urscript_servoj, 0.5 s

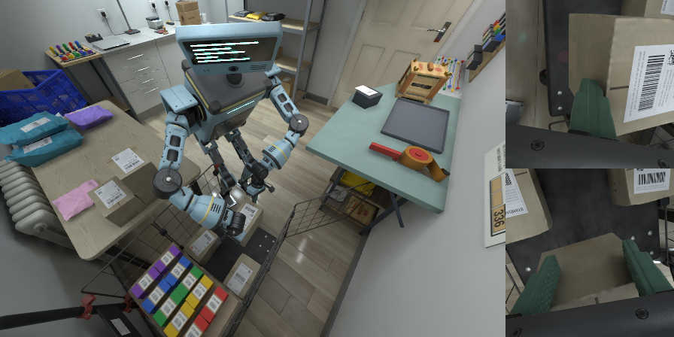R joints 109 44 -111 79 85 -69 112, 511 -351 581, -17 -11 -98, -94 -27 20, 66. L joints 105 -3 -111 82 -121 50 -74, 444 -147 596, 16 -33 -93, 10 -93 35, 0. Torso joints 296. Base. Camera 822 -458 1490, -49 40 -77, 65 76 -2
servoj([1.9011, 0.7748, -1.9345, 1.3816, 1.4902, -1.2072, 1.9492]) # right
rq_move(103) # right
servoj([1.8253, -0.0558, -1.9389, 1.4251, -2.1110, 0.8706, -1.2842]) # left
rq_move(255) # left
set_torso([0.296])
set_base([0.000, 0.000, 0.0000])

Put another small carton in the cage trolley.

servoj([1.6832, 0.6609, -1.9626, 1.2327, 1.4089, -1.0162, 1.9809]) # right
servoj([1.5587, -0.0781, -2.0169, 1.2530, -2.4971, 0.6684, -1.1356]) # left
rq_move(254) # left
set_torso([0.295])
set_base([0.000, 0.000, 0.0001])
